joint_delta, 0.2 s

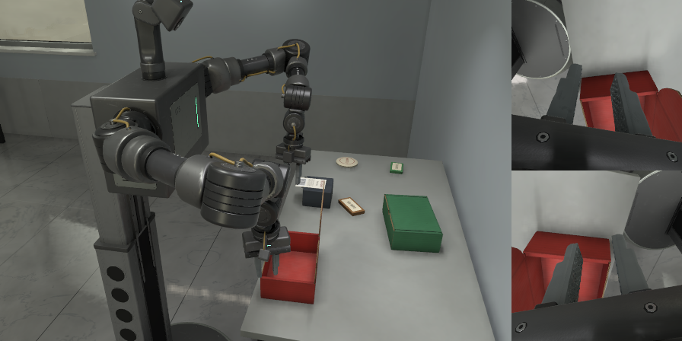R joints 97 37 -115 129 -64 -8 67, 398 -221 188, 0 10 -100, -93 -36 -4, 30. L joints 100 42 -115 130 -65 -6 66, 399 245 202, 1 -10 -99, 95 -32 4, 30. Torso joints 842. Base. Camera 566 -1096 935, -19 87 -46, 98 21 -2

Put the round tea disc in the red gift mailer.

R474406498510509459598500 L508500502506497506507500 T495 B500500500
